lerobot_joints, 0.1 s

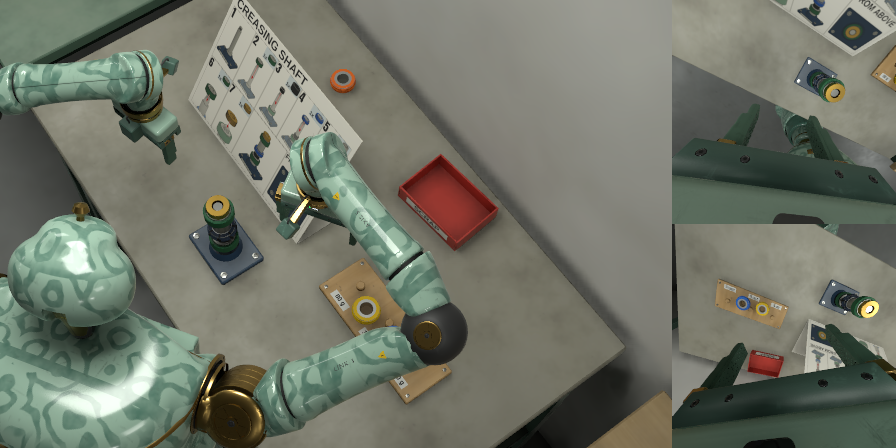R joints 141 52 -104 113 -101 123 -163, 395 -240 362, 0 0 -100, 0 100 0, 110. L joints 111 25 -77 97 154 -135 -75, 458 91 319, 1 1 -100, -35 -94 -1, 66. Torso joints 311. Base. Camera -235 -474 1760, 41 14 -90, 35 -94 2
{"right_j1.pos": 141.4, "right_j2.pos": 52.3, "right_j3.pos": -104.4, "right_j4.pos": 113.0, "right_j5.pos": -100.6, "right_j6.pos": 122.6, "right_j7.pos": -162.6, "right_grip.pos": 100, "left_j1.pos": 110.6, "left_j2.pos": 25.0, "left_j3.pos": -77.3, "left_j4.pos": 96.5, "left_j5.pos": 154.1, "left_j6.pos": -135.5, "left_j7.pos": -74.8, "left_grip.pos": 60, "t1.pos": 311.2, "forward.pos": 0.0, "left.pos": 0.0, "turn_left.pos": 0.0}

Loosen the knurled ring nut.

{"right_j1.pos": 141.6, "right_j2.pos": 52.3, "right_j3.pos": -104.4, "right_j4.pos": 113.0, "right_j5.pos": -100.6, "right_j6.pos": 122.8, "right_j7.pos": -162.7, "right_grip.pos": 100, "left_j1.pos": 108.1, "left_j2.pos": 20.7, "left_j3.pos": -75.1, "left_j4.pos": 95.8, "left_j5.pos": 152.6, "left_j6.pos": -136.6, "left_j7.pos": -97.4, "left_grip.pos": 60, "t1.pos": 309.9, "forward.pos": 0.2, "left.pos": 0.1, "turn_left.pos": 0.0}
